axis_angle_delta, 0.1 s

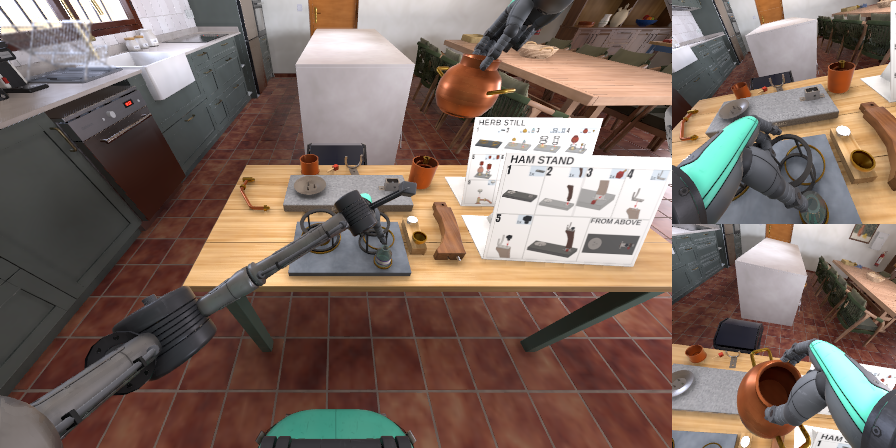R 726 -312 1198, 10 40 -91, 96 -27 -1, 68, tips 15 4 125, 23 87 125, 6 87 125, -10 43 56, -22 42 51. L 566 -104 865, 17 -41 -89, -97 -23 -7, 71, tips 15 12 123, 15 -104 124, 7 -44 74, -10 -40 66, -22 -39 59. Base. Head 0 38. Camera 144 0 1291, 70 0 -71, 0 -100 0

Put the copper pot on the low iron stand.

right position: -0.1 0.0 0.2; rotation: 0.63 -0.76 -0.17 0.1; gripper: 5.4; thumb: 0.3 3.5 -0.4; index: -0.1 -1.9 -0.2; middle: 0.0 -1.7 -0.3; ring: 0.0 0.0 0.0; little: 0.0 0.0 0.0
left position: 0.0 0.0 -0.2; rotation: -0.13 -0.55 0.83 0.3; gripper: 7.1; thumb: 0.0 0.0 0.0; index: 0.0 -0.2 0.0; middle: 0.0 0.0 0.0; ring: 0.0 0.0 0.0; little: 0.0 0.1 -0.1
base: 0.0 0.0 0.0
